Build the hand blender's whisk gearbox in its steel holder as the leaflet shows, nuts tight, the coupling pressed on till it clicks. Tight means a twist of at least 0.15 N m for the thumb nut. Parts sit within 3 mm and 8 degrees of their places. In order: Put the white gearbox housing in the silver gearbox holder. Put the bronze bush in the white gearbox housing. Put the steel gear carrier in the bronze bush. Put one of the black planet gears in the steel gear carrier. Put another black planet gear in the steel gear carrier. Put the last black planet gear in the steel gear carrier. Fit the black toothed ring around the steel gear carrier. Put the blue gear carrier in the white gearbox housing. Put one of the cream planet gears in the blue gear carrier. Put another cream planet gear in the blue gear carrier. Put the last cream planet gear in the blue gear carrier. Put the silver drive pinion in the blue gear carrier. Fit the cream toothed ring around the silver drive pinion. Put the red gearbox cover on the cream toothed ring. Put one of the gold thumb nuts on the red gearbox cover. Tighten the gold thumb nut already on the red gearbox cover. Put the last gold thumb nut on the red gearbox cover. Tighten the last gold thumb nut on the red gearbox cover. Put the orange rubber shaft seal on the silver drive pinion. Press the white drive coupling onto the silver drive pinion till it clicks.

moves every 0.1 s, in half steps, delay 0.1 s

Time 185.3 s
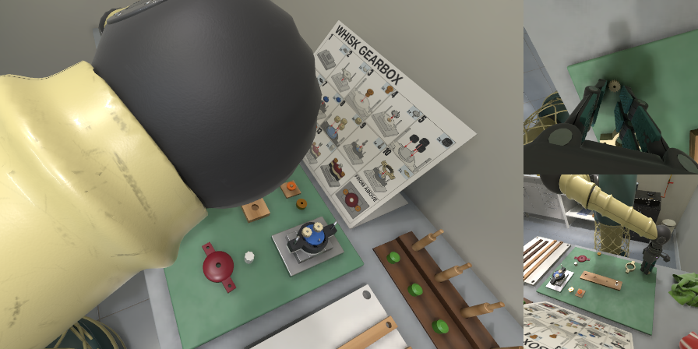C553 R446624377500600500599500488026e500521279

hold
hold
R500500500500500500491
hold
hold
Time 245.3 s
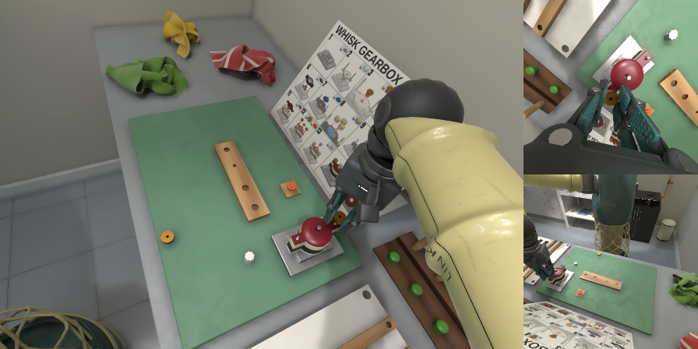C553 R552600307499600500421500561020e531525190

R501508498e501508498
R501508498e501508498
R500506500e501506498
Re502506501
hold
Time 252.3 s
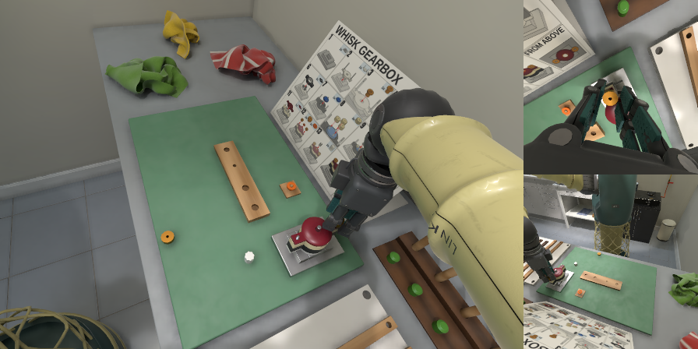C553 R553604307500600500476500403027e526508196

R500500500500396500500e509528487
R498500499500398500500
R498500499500400500500
R499498502500402500500
R499500502500402500500
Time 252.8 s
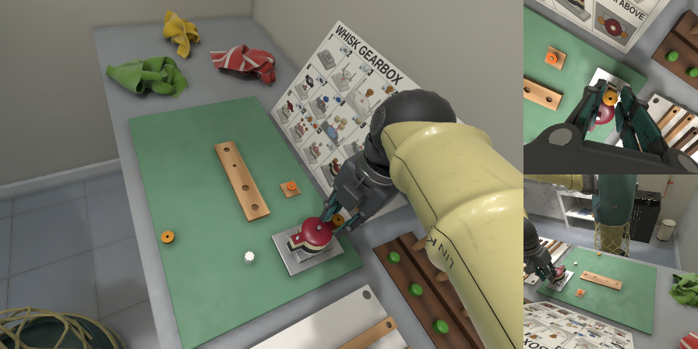C553 R553604307500600500567500426027e528514193

R498500499500400500500
R500500500501400498500
R499500502501402498500
R497498501498402499500
R497498501498400499500
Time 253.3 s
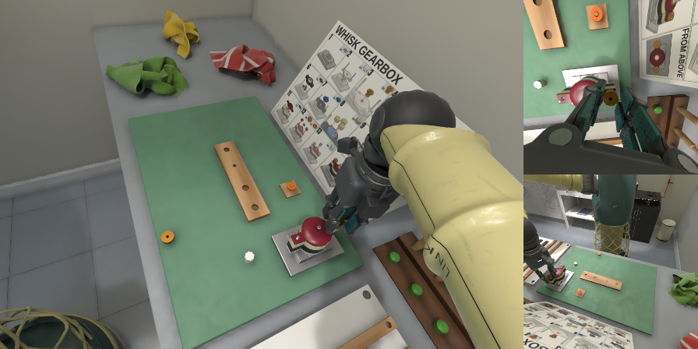C553 R553604307500600500599500512027e529518192

R499500502500402500500
R500500500500402500500e506522494
R500500500500400500500
R500500500500402500500
R497500501498402499500
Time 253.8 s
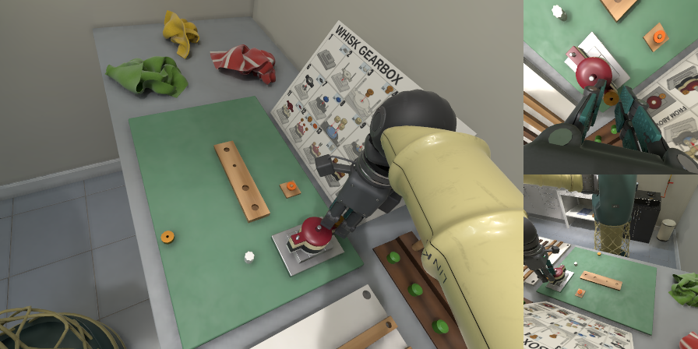C553 R553604307500600500547500588027e530523191

R497498501498402499500
R499498502500400500500
R500500500500402500500
R498500499500402500500
R497500501500400500500
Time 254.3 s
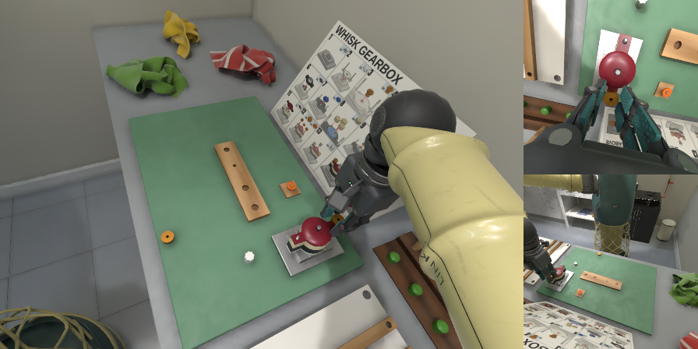C553 R553604307500600500456500590027e531525190

R499498502498406499500
R500498500498418499500e503514499
R500500500500440500500
R498502499500470500500
hold
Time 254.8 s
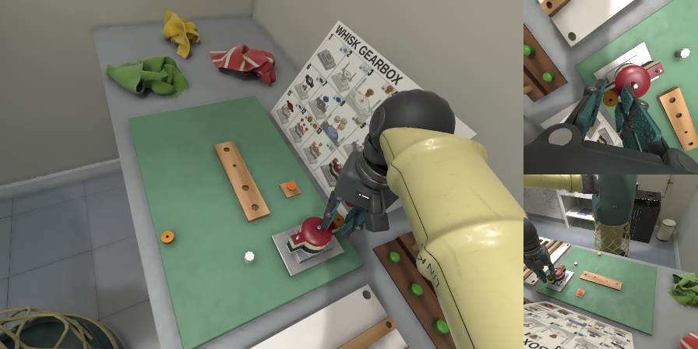C553 R553604307500600500407500537027e531528190

hold
R499498502500502500487
R500498500
hold
hold
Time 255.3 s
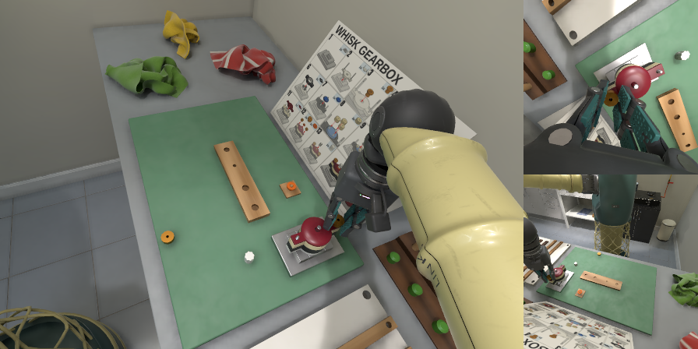C553 R553604307500600500407500537020e531528190

R499498502500502500500
R499498502500528500500
R500498500501558498500
R498498499500580500500
R499498502500592500500
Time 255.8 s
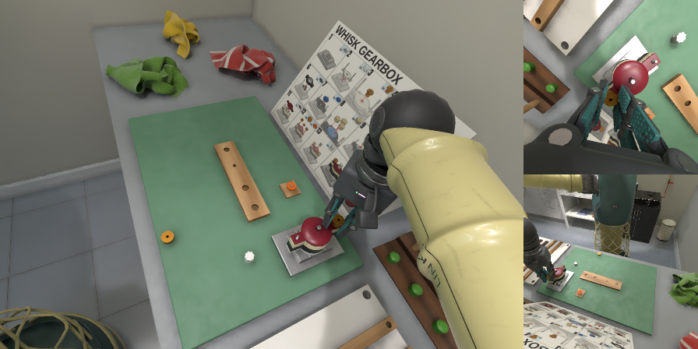C553 R553604307500600500422500563020e531528190

R499498502500598500500
R499498502500600500500
R499498502500598500500
R499498502500598500500e499494502
R499498502500598500500
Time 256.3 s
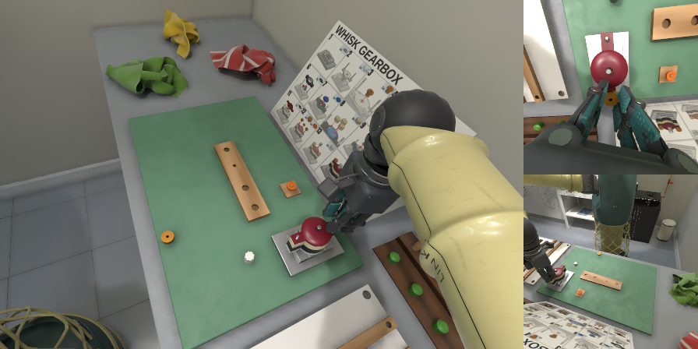C553 R553604307500600500504500600020e531524191

R499498502500600500500
R497498501500600500500
R497498501501600498500
R497498501500598500500
R499498502500598500500
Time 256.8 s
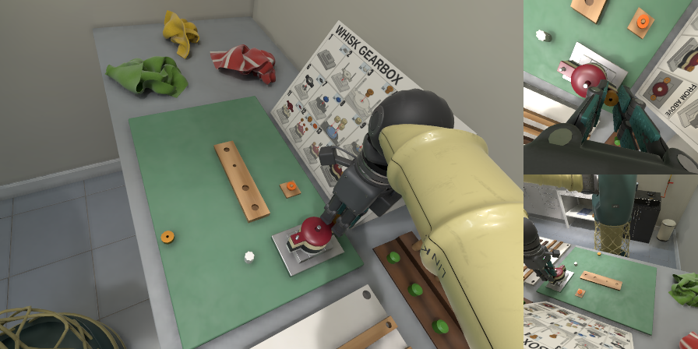C553 R553604307500600500584500554020e530521192

R500498500500598500500e497492501
R499498497500600500500
R498498499500600500500
R497498501500598500500
R497498501500600500500
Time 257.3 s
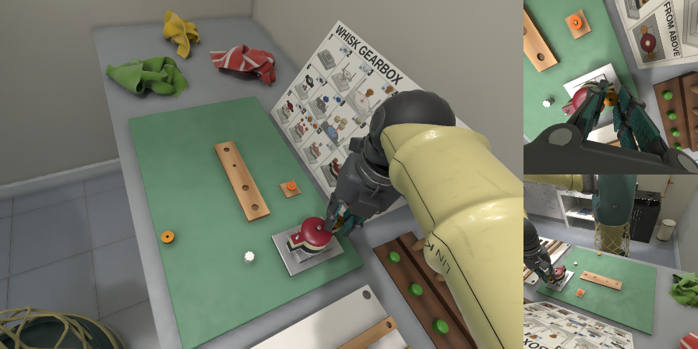C553 R553604307500600500593500463020e529517193

R497498501500600500500
R500498500500600500500
R500498500500600500500e496486502
R497496501500602500500
R497496501500602500500
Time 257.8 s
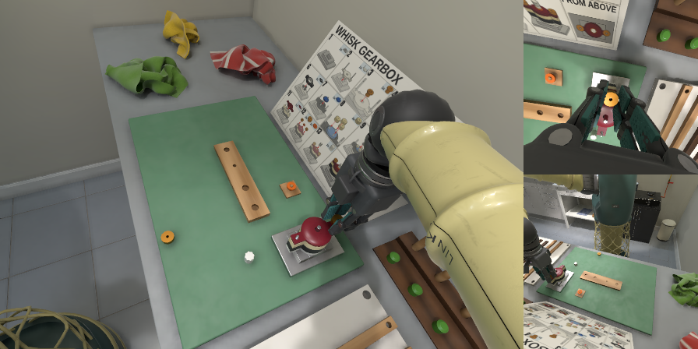C553 R553604307500600500522500403020e527513194

R497496501500604500500
R499496502500604500500
R498496503500604500500
R499496502500604500500
R498496499500602500500e491480506
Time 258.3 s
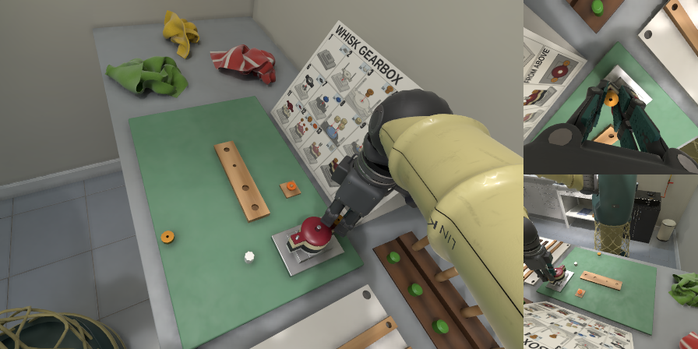C553 R553604307500600500430500429020e525506197

R498496499500590500500
R499496502500574500500
R498496503500544500500
R500496500
R500498500
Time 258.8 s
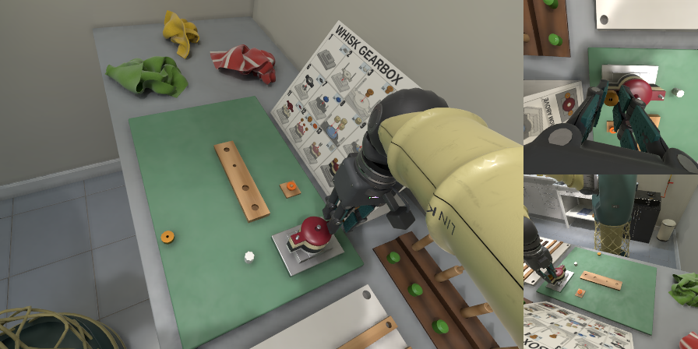C553 R552604307500600500401500485020e523501200

hold
R500498500500500500500
hold
R497496501
R498496499
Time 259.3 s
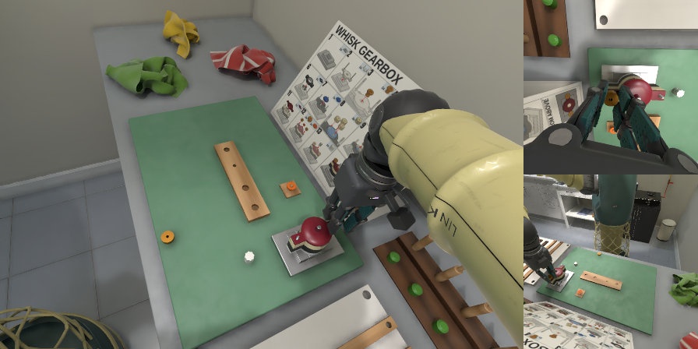C553 R553604307500600500401500485020e523501199

hold
hold
hold
R498494499
hold
hold
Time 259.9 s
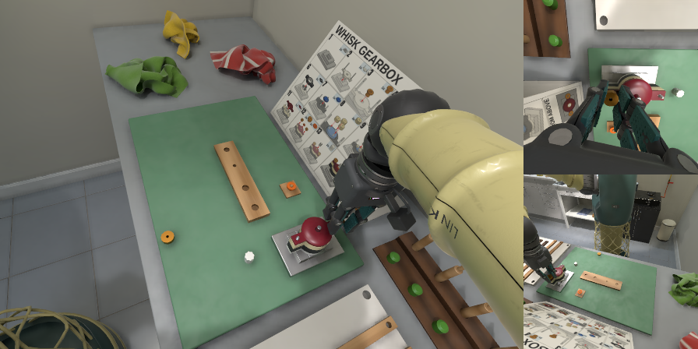C553 R553604307500600500401500485020e523501199

hold
R499498502500500500510
R499498502500500500507
hold
hold
R499496502
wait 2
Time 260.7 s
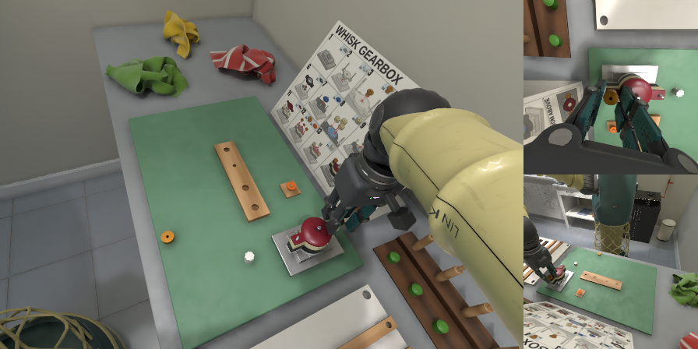C553 R553603307500600500401500485027e523501199

hold
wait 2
R497500501500484500500
R498500499500454500500
R501500498500426500500
R500500500500408500500
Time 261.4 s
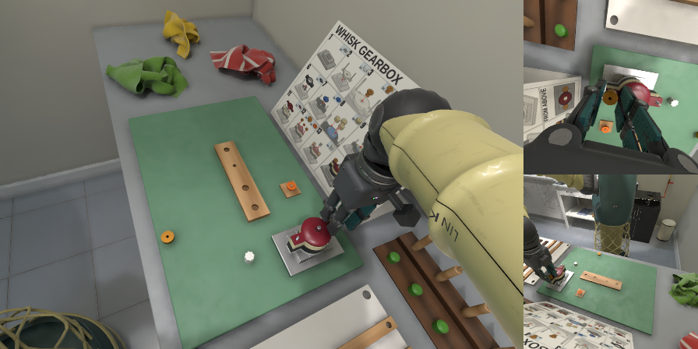C553 R553604307500600500408500462027e523502198

R499500502498400499500
R497500501498396499500
R497498501500396500500
R498498499500396500500
R500500500500396500500
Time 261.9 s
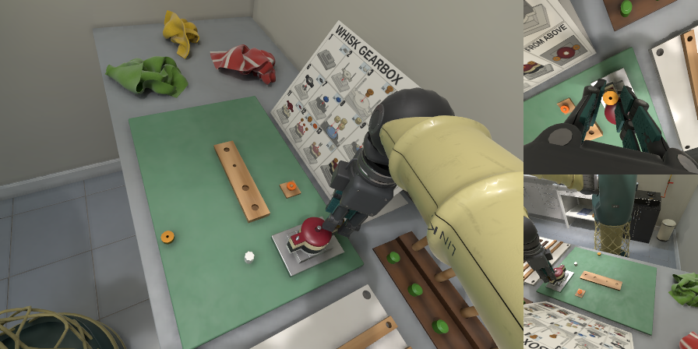C553 R552603307500600500479500402027e526508196

R500500500500396500500
R500500500500398500500e508524488
R499500502500398500500
R499500502500402500500
R497500501500402500500
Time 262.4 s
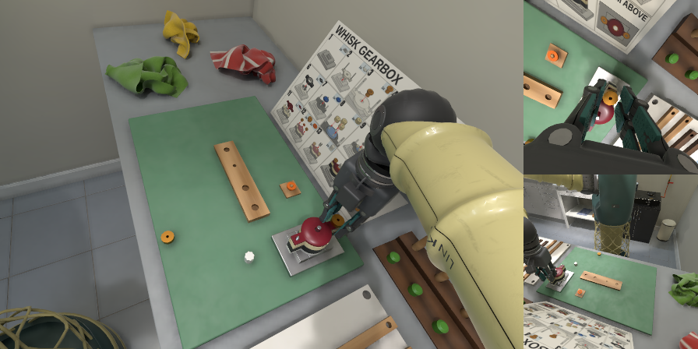C553 R553604307500600500570500429027e528514193

R498498499501400498500
R498498499501400498500
R499500502498402499500
R498500503498400499500e506520499
R499500502500400500500
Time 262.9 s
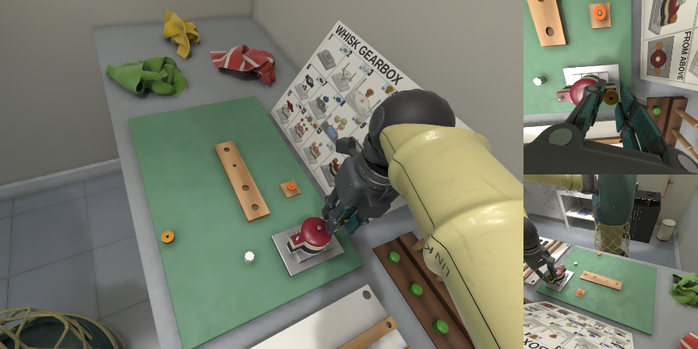C553 R553604307500600500599500516027e529518192

R499500497500402500500
R501498498500402500500
R499498502500400500500
R497500501498400499500
R496500502498402499500
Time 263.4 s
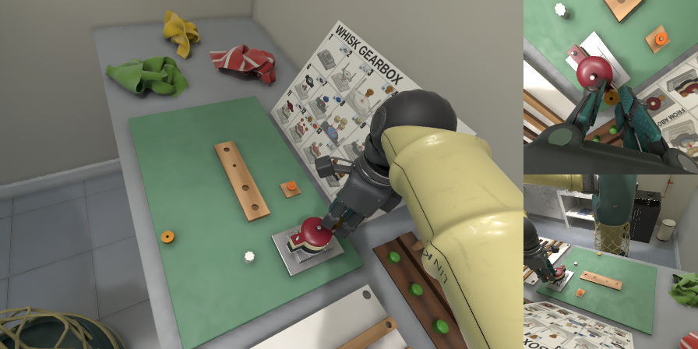C553 R553604307500600500544500590027e530523191

R499498502500402500500
R500498500500400500500
R500500500500400500500e503518495
R499500502500402500500
R499500502498402499500
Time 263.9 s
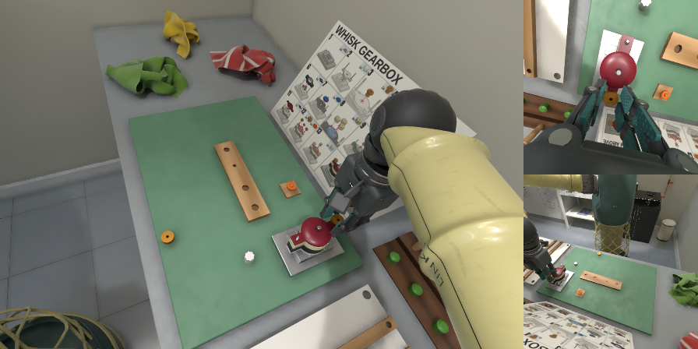C553 R553604307500600500453500588027e531526190

R498498499498408499500
R498500499500420500500
R498500499500444500500
R500500500500476500500
hold
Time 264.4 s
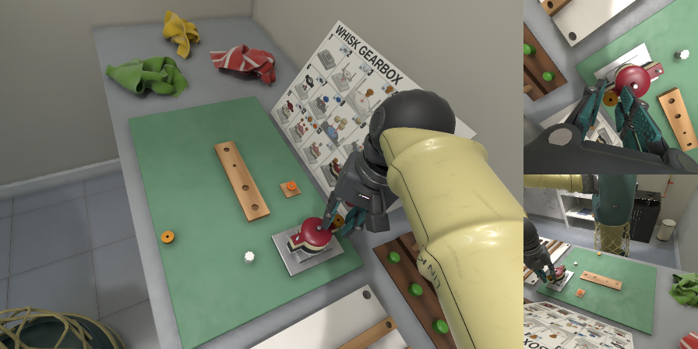C553 R553604307500600500407500537027e531528190

hold
R497498501500500500487
hold
hold
hold
R500498500500508500500
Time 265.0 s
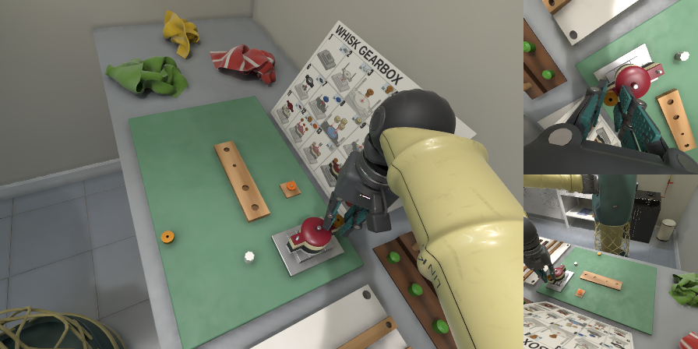C553 R553604307500600500407500536022e531528190

R500498500500536500500
R499498502500564500500
R497498501500584500500e500498500
R499498502500594500500
R499498502500598500500
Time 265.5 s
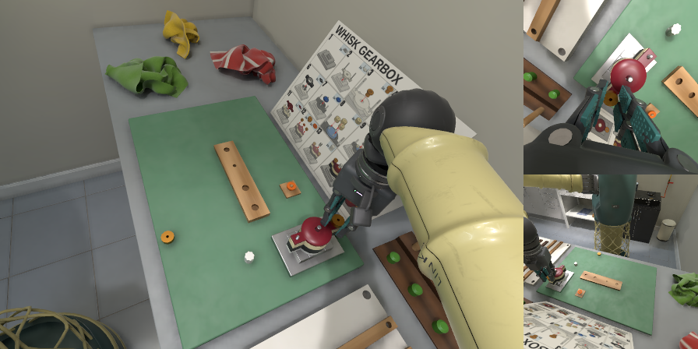C553 R553604307500600500431500572022e531527190

R499498502501598498500
R500498500501598498500
R500498500500600500500
R499498502500600500500
R500498500500600500500
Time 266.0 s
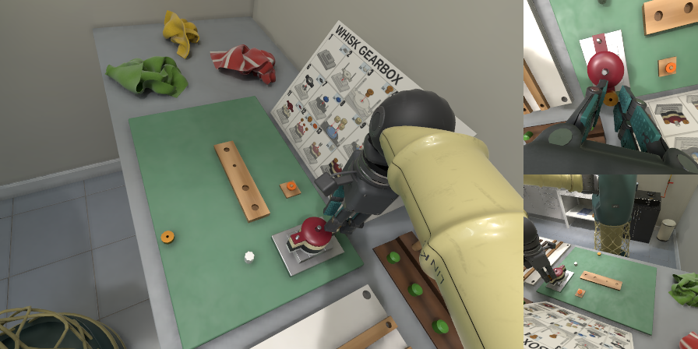C553 R553604307500600500518500598022e531524191

R498498499500598500500e498494499
R498498499500600500500
R498498499500600500500
R498498499500600500500
R498498499500598500500
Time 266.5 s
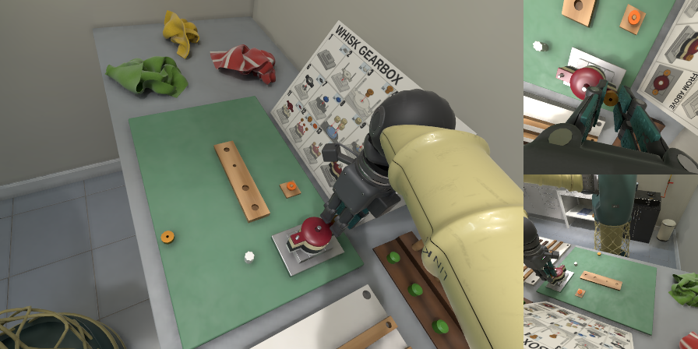C553 R553604307500600500591500542022e530521191

R498498499500598500500
R498498499500598500500
R498498499500600500500
R498498499499600502500
R497498501499600502500e497490508
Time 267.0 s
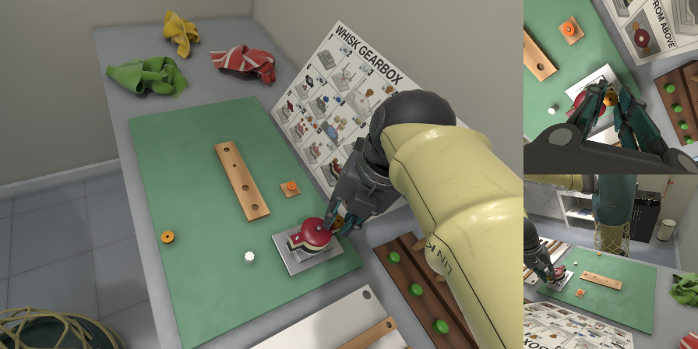C553 R553604307500600501587500451022e529516192

R497498501500598500500
R497498501500600500500
R497498501500604500500
R496498502500604500500
R496498502500604500500
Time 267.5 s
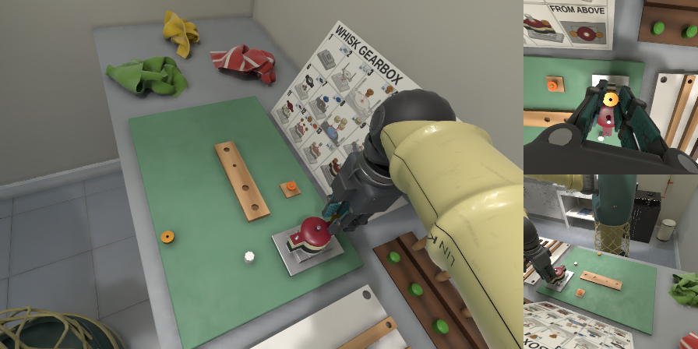C553 R553604307500600500509500400022e527512194

R497498501500604500500
R498498499500604500500
R499498502500604500500
R499498502500600500500e492480509
R499498502500590500500
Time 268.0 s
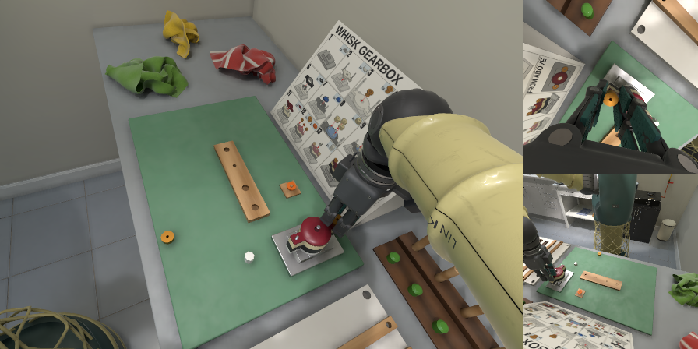C553 R553604307500600500421500438022e525505197

R500496500502570501500
R499496502500536500500
R497496501
R497496501500500500500
hold
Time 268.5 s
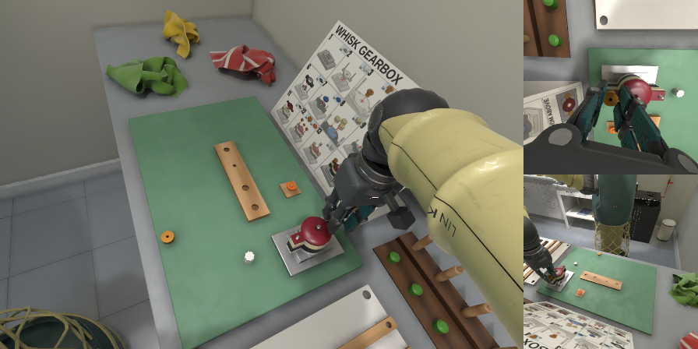C553 R553604307500600499401500485022e523501199

hold
R499498502500500500510
R499496502500500500505
R499498497
hold
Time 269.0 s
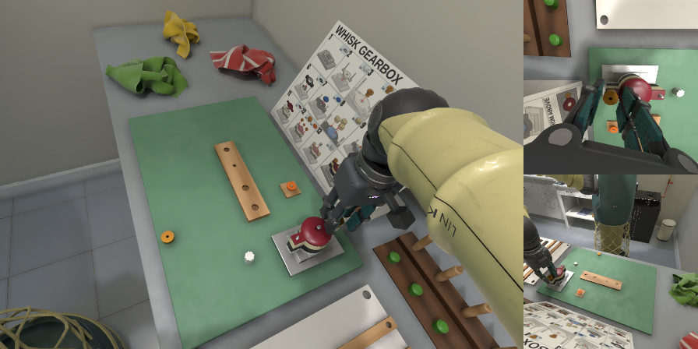C553 R552603307500600500401500485028e523501199

hold
hold
R499500502500492500500
R499500502500464500500
R498500499500434500500
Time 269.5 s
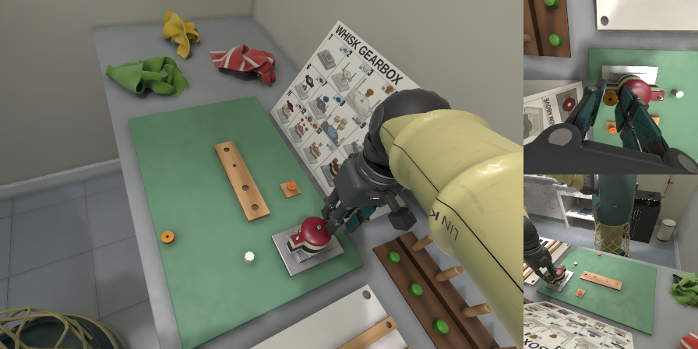C553 R553604307500600500402500482027e523502199

R498500499500412500500
R499500502500400500500
R499500502498398499500
R499498502498396499500
R498498499500396500500
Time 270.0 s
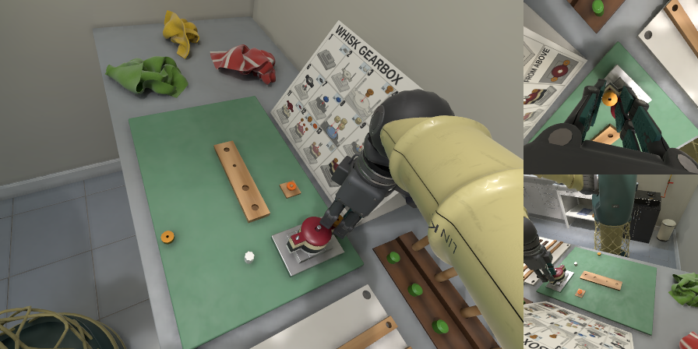C553 R553604307500600500446500416027e526507196

R498500499500396500500
R500500500500396500500e509528489
R499500502500396500500
R499500502500400500500
R498500499500402500500
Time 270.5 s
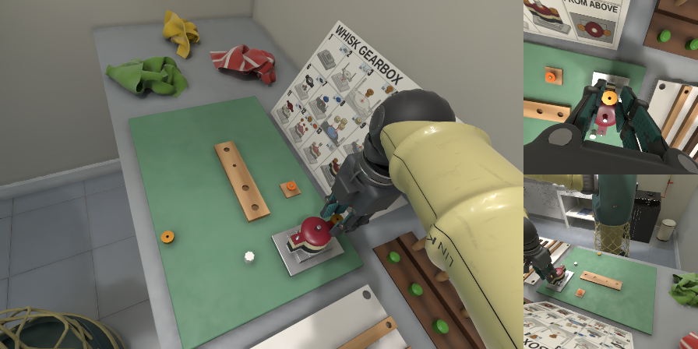C553 R553604307500600500542500409027e528514193

R498500499500400500500
R499498502500400500500
R499500502500400500500
R499500502500402500500
R498498499501402498500
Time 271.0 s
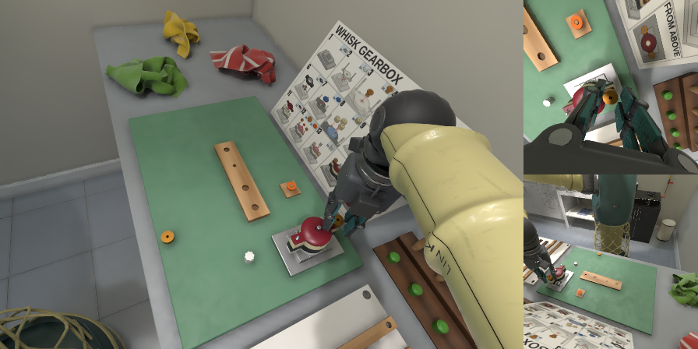C553 R553604307500600500598500482027e529518192

R498498499501402498500
R498500499498400499500e505520496
R498500503498400499500
R499500502500400500500
R500500500500402500500
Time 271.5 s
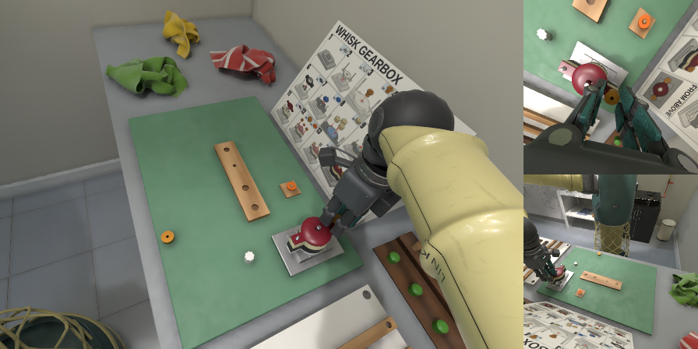C553 R553604307500600500572500570027e530522191

R500498500500402500500
R499498502498400499500
R497500501498402499500
R497500501500402500500
R498500499500400500500
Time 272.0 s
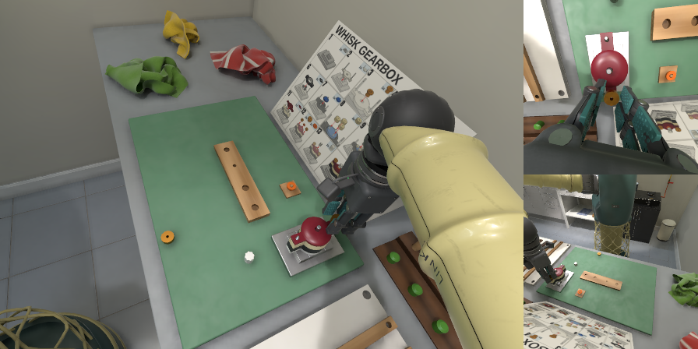C553 R553604307500600500485500599027e531525190

R500500500500400500500e504516498
R499498502500406500500
R500500500498416499500
R498498499498436499500
R497498501500468500500
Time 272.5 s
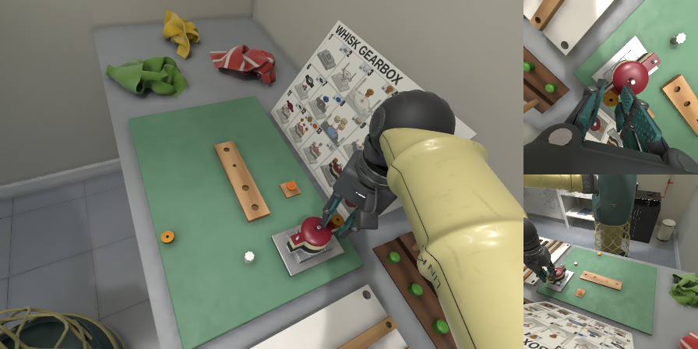C553 R553604307500600500413500549027e531528190

hold
R500500500
R500498500500500500487
hold
hold
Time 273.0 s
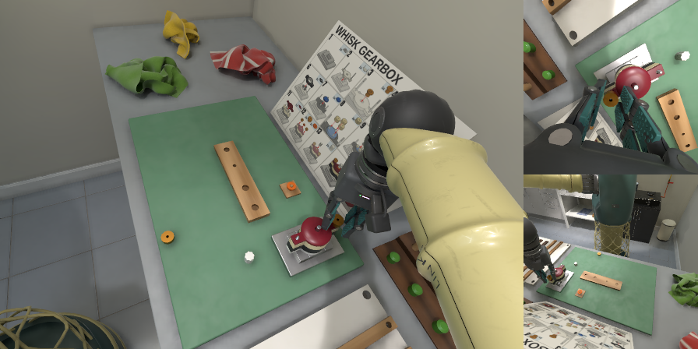C553 R553604307500600500407500536027e531528190

hold
R497500501500502500500
R497500501500526500494
R498500499500556500500
R498500499500578500500
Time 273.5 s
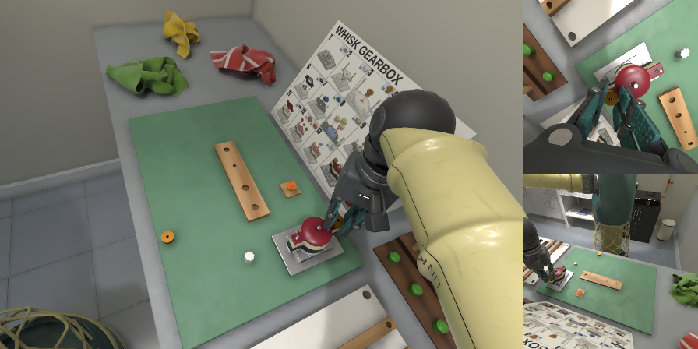C553 R553604307500600500410500544020e531528190

R497500501500592500500
R497500501500598500500e499496502
R497500501500600500500
R498498499500600500500
R498498499500600500500
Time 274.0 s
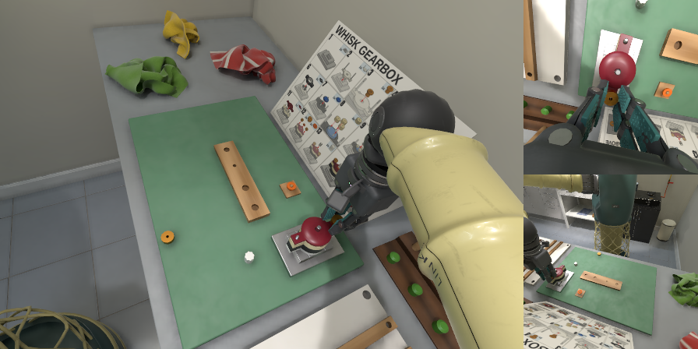C553 R553604307500600500474500597020e531526190

R497498501500598500500
R497498501500598500500
R497500501500598500500
R498500499500600500500e499494502
R498498499500600500500
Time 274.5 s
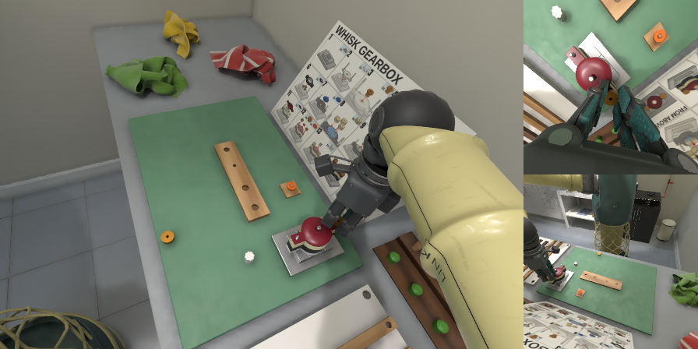C553 R553604307500600500564500577020e530522191

R498498499502598501500
R497498501500600500500
R497498501500600500500
R499500502500598500500
R500498500500598500500
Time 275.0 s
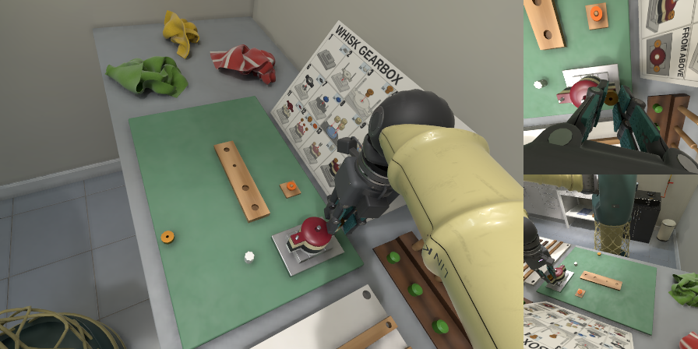C553 R553604307500600500600500492020e529519192

R497498501500598500500
R496498502500598500500
R497498501500600500500e497488505
R497498501500602500500
R498498499502602501500
